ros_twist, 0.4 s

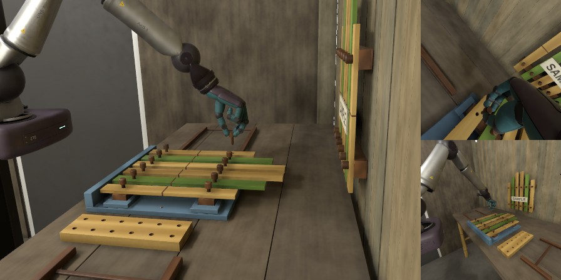R 621 191 105, -1 0 -100, 95 32 -1, 7, tips 15 35 124, 24 57 125, 5 57 125, -10 43 56, -22 42 51. Base. Camera 837 -834 362, -25 93 -26, 97 25 -5

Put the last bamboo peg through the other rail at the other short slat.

twist: {linear: {x: 0.001, y: -0.002, z: -0.009}, angular: {x: 0.00, y: -0.01, z: 0.00}}
gripper: {position: 0.000}
thumb: {thumb_x: 0.000, thumb_y: 0.000, thumb_z: 0.000}
index: {index_x: 0.000, index_y: 0.000, index_z: 0.000}
middle: {middle_x: 0.000, middle_y: 0.000, middle_z: 0.000}
ring: {ring_x: 0.000, ring_y: 0.000, ring_z: 0.000}
little: {little_x: 0.000, little_y: 0.000, little_z: 0.000}
cmd_vel: {linear: {x: 0.000, y: 0.000}, angular: {z: 0.000}}
